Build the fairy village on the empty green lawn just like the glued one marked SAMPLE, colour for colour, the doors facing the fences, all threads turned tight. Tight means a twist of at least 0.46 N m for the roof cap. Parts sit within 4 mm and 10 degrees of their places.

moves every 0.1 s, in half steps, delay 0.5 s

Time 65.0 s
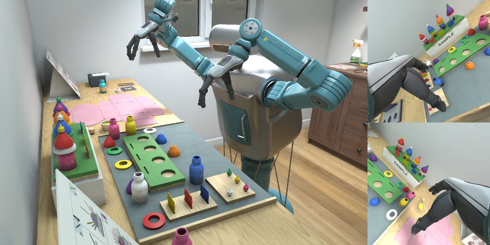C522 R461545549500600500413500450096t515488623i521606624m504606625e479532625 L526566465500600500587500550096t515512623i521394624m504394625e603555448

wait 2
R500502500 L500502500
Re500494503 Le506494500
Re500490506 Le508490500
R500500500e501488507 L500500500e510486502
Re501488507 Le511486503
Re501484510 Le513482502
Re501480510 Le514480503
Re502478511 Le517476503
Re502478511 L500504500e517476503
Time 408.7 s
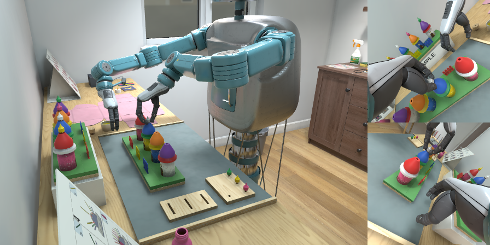C522 R430607517500600499538499408060t515509624i521584626m504584625e462554592 L468592489497600495592504539012t515466625i522438626m504441626e530537438

L561514426501520498500e603498435
L565526424501522498500
L566530428501520498500
L570530430501520498500
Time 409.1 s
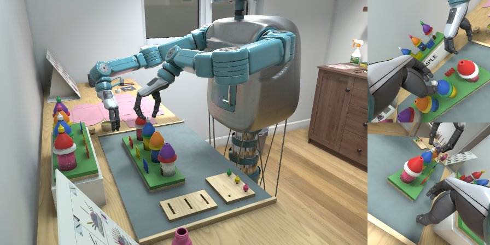C522 R430607517500600500540500408060t515509624i521584626m504584625e462553592 L469585488497600496592505538025t515473624i521433626m504433625e534533435

L577530434503520497500
L582530441503520497500
L587526448501518498500
L589526454501516498500
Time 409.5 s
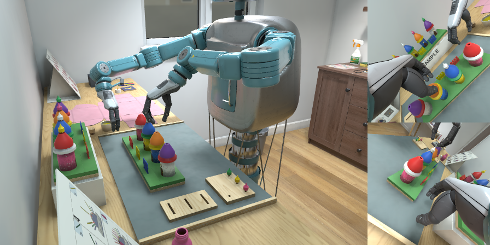C522 R430607517500600500540500408060t515509624i521584626m504584625e462554592 L482588473497600497597503525025t515473625i521433626m504433626e557534423

L592524460501516498500
L595524462501516498500
L595524462501516498500
L594524464500516497500
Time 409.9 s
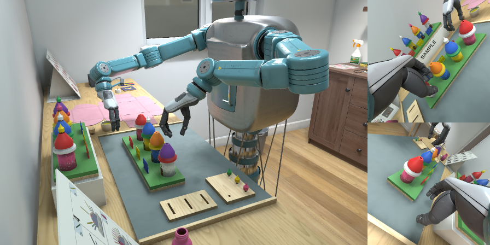C522 R430607517500600500540500408060t515509624i521584626m504584625e462554592 L498594461498600498599502511025t515473625i521433626m504433626e584535420

L587526466500514497500
L576530470501512498500e567482541
L551536480501508498500
L525538489
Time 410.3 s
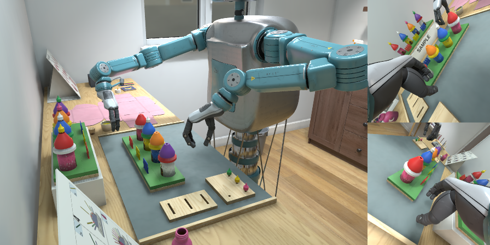C522 R430607517500600500540500408060t515509624i521584626m504584625e462554592 L517599452498600499600502499025t515473625i521433626m504433626e610532425

L508528496500502497500
hold
hold
hold
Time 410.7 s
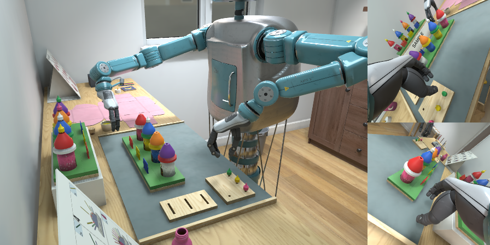C522 R430607517500600500540500408060t515509624i521584626m504584625e462553592 L534605446499600500599501490025t515473625i521433626m504433626e624528433

L497522500
L497544500
L499552502
L502542501
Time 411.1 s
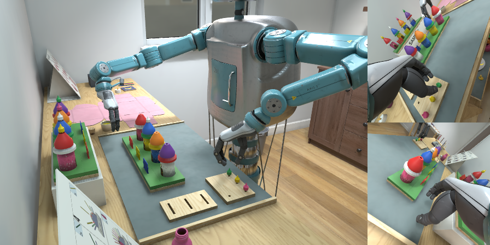C522 R430607517500600500540500408060t515509624i521584626m504584625e462553592 L536609445500600500599500488025t515473625i521433626m504433626e623528433

L500524500
hold
hold
hold
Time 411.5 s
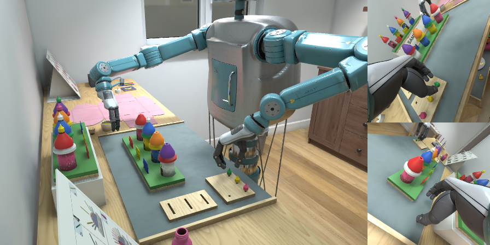C522 R430607517500600500540500408060t515509624i521584626m504584625e462553592 L536615445500600500599500488025t515473625i521433626m504433626e620530430

Lt500493500i500507500m500506500
hold
Lt500494500i500507500m500506500
Lt500495500i500507500m500506500
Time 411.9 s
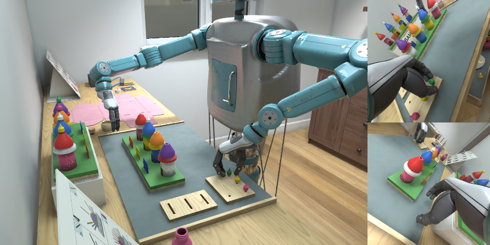C522 R430607517500600500540500408060t515509624i521584626m504584625e462553592 L536619445500600500599500488025t515473625i521433626m504433626e618531429

Lt500495500i500507500m500506500
Lt500500499i500502499m500506500
Lt500500499m500506499
Lt500494499i499507498m500501499
Lt501489498i499510498m501501499
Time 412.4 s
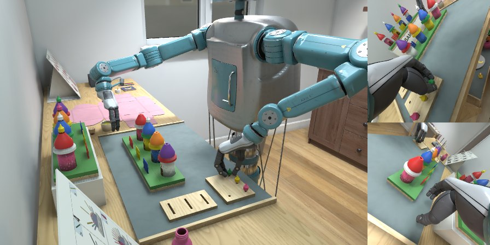C522 R430607517500600500540500408060t515509624i521584626m504584625e462553592 L536619445500600500599500488012t515467625i521440626m504439626e618531429

Lt501486497i499512497m501501499
L500486500m501503498
L500460500
L483438499t502488496
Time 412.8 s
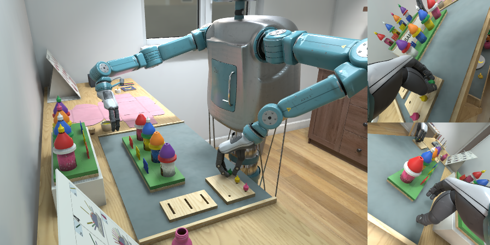C522 R430607517500600500540500408060t515509624i521584626m504584625e462553592 L536619445500600500599500488008t515467625i521442626m503446626e618531429

L453430500m500503499
L426434500
L412440501
L407442502
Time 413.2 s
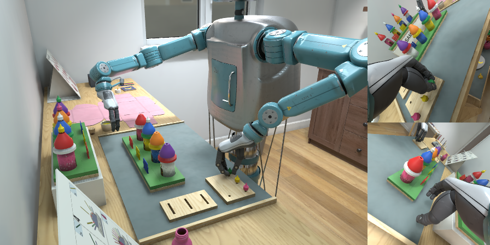C522 R430607517500600500540500408060t515509624i521584626m504584625e462553591 L536616445500600500599500488006t514465625i522443627m504445625e620530430

L405442501499500502500
L405444501
L406444499
L408446500e413490482
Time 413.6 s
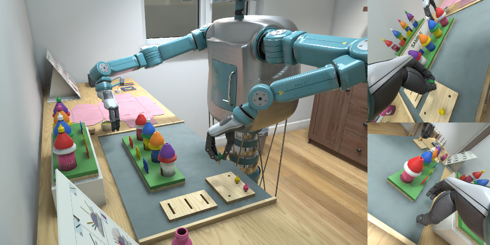C522 R430607517500600500540500408060t515509624i521584626m504584625e462553591 L523602445500600500599500488006t514465625i522443627m504445625e613531427

L413448500
L429466500
L456500502
L480518499
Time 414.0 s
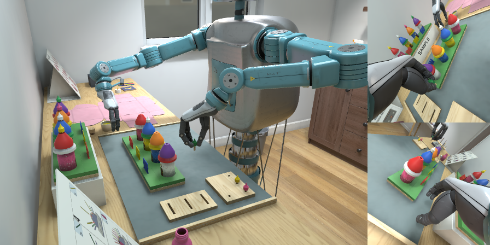C522 R430607517500600500540500408060t515509624i521584626m504584625e462553591 L503590445500600500599500488006t514465625i522443627m504445625e595533421

hold
hold
hold
L499502502
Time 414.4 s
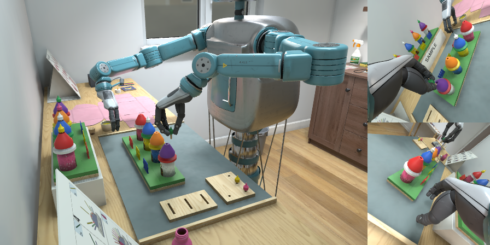C522 R430607517500600500540500408060t515509624i521584626m504584625e462553592 L488584445500600500599500488006t514465625i522443627m504445625e581531419

L497504503499500502500
L495504503496500502500
L496506502496500502500t503488496
L499506502
L500506500
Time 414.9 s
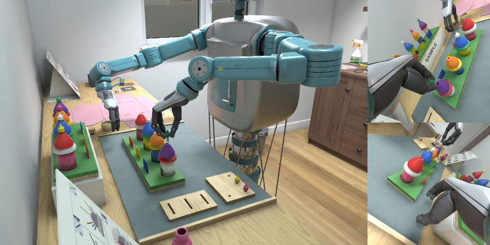C522 R430607517500600500540500408060t515509624i521584626m504584625e462553592 L488585445500600499599500488006t514465625i522443627m504445625e580531419

L500506500
L500506500
L500506500
L500508500
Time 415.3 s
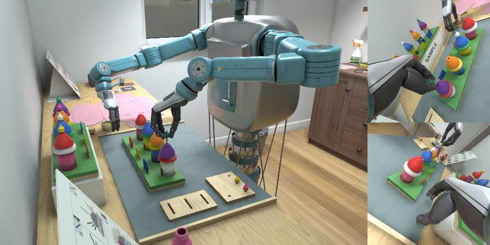C522 R430607517500600500540500408060t515509624i521584626m504584625e462553592 L487587446499600497599501488006t515465625i522443627m504445625e579532419

L500510500
L500510500
L500510500
L500510500
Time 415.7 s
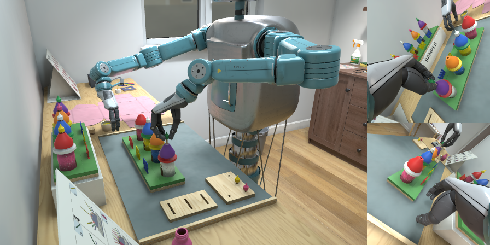C522 R430607517500600500540500408060t515509624i521584626m504584625e462553592 L487588446499600497599501488006t515465625i522443627m504445625e579532419

L500510500
hold
hold
hold
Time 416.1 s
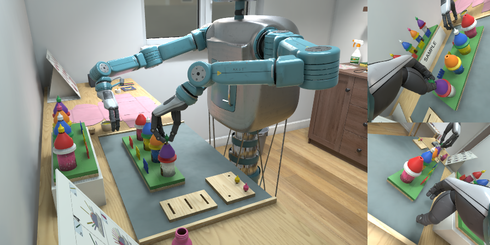C522 R430607517500600500540500408060t515509624i521584626m504584625e462553592 L487590446499600497599501488006t515465625i522443627m504445625e579533419

Lt502494498i500506498m500501499
L500500500t500501500i500501500m500501500
Li500499500m500499500
Lt500501500i499498500m500498500
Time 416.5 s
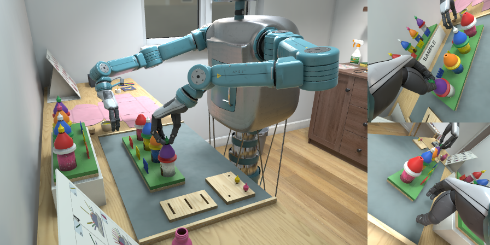C522 R430607517500600500540500408060t515509624i521584626m504584625e462553592 L487591446499600497599501488006t515465625i522443627m504445625e579533419

Lt500501500i499498500m500497500
L500498500t500502500i500497500m500497500
L500496500t500507500i500490499m500491500
L500488500m500491500
L503466500t500503500i500495499
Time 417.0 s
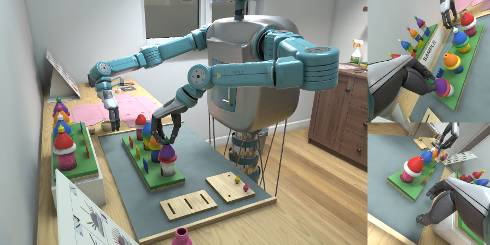C522 R430607517500600500540500408060t515509624i521584626m504584625e462553592 L487591446499600497599501488010t515467625i522442627m504444625e579533419

L511448496
L543462484
L576492473
L596514464
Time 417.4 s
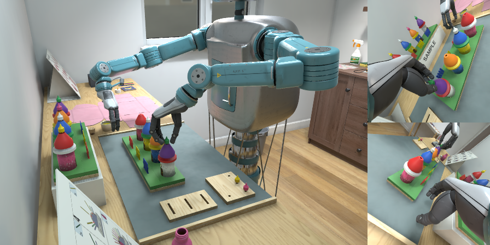C522 R430607517500600500540500408060t515509624i521584626m504584625e462553592 L487590446499600497599501488023t515473625i521434626m504436625e579533419

L600524462501500498500
L600528462
L600528462
L600528462501502498500
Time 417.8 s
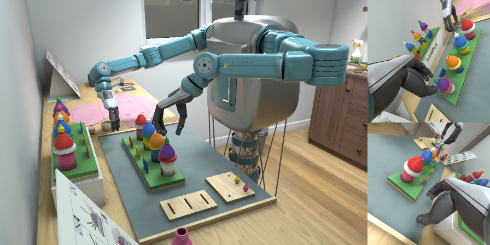C522 R430607517500600500540500408060t515509624i521584626m504584625e462553592 L495583443499600497599501488025t515473625i521433626m504433625e589531420

L600528462503500497500e588496548
L598530462e582498551
L594536464501500498500
L578554469
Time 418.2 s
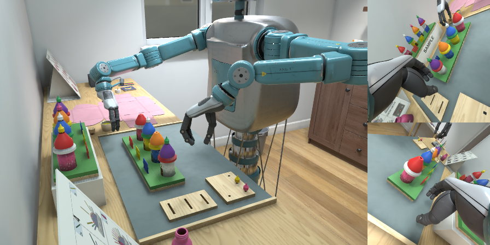C522 R430607517500600500540500408060t515509624i521584626m504584625e462553592 L516589435499600498599501488025t515473625i521433626m504433625e611531426

L559568477
L533566486
L515552495
L503530500
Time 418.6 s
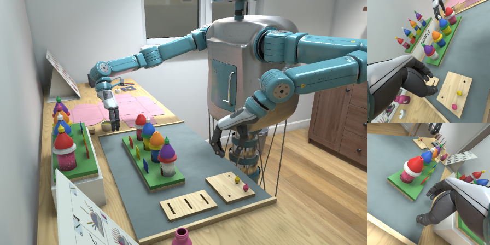C522 R430607517500600500540500408060t515509624i521584626m504584625e462553591 L537595427499600499599500488025t515473625i521433626m504433625e628530436

hold
hold
hold
hold
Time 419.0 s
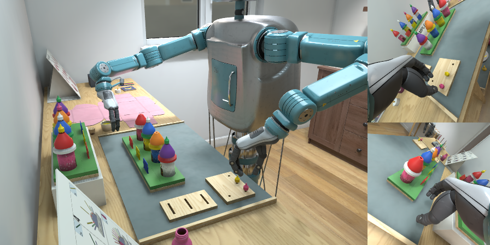C522 R430607517500600500540500408060t515509624i521584626m504584625e462553591 L545608424500600499599500488025t515473625i521433626m504433625e630530438

L500522500
L499546502503500500500e483512486
L499552502
L500542500
L500524500
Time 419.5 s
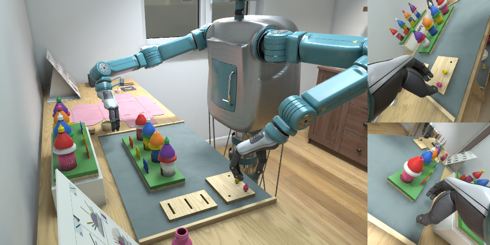C522 R430607517500600500540500408060t515509624i521584626m504584625e462553591 L545609424500600499599500488025t515473625i521433626m504433625e630530438

L500508500
hold
hold
Lt500492500i500507500m500505500
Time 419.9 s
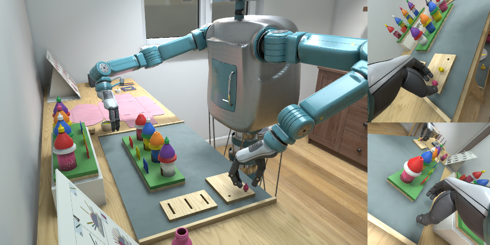C522 R430607517500600500540500408060t515509624i521584626m504584625e462553591 L545617424500600501599500488025t515473625i521433626m504433625e626532435

hold
Lt500493500i500507500m500506500
Lt500494500i500507500m500506500
Li500503500m500506500
Lt500499499m500506500
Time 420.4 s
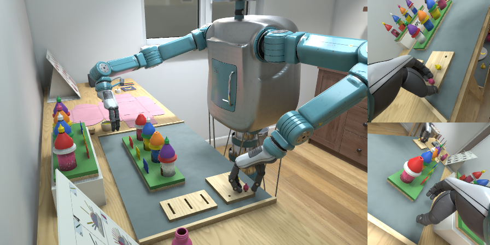C522 R430607517500600500540500408060t515509624i521584626m504584625e462553591 L545619424500600500599500488025t515473625i521433626m504433625e626532434

Li499501499m500506500
Lt501494498i499506498m500501499
Lt501488497i499509497m500501498
Lt501485496i500510497m500501498
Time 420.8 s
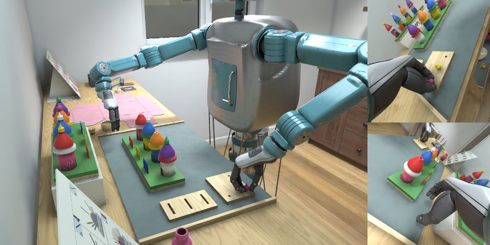C522 R430607517500600500540500408060t515509624i521584626m504584625e462553591 L545619424500600500599500488010t515465625i522440627m504441626e626532434

L500484500t501487497
L497456500i499511497m500503499
L480438514
L450438534
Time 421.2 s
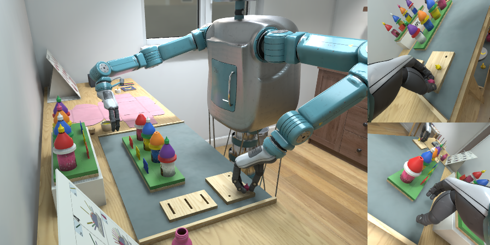C522 R430607517500600500540500408060t515509624i521584626m504584625e462553591 L545619424500600500599500488008t515465625i521441626m504444626e626532434

L425448549t503488496
L411456556t503487496i499511496m501503498
L408460559
L408460559
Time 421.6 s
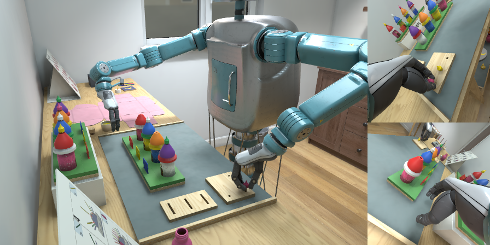C522 R430607517500600500540500408060t515509624i521584626m504584625e462553591 L544614425500600500599500488006t514463625i522441627m504444625e628530436

L408460559t503486496
L408460559m500504499
L408460559i498512496
L408460559t503486495e390496475
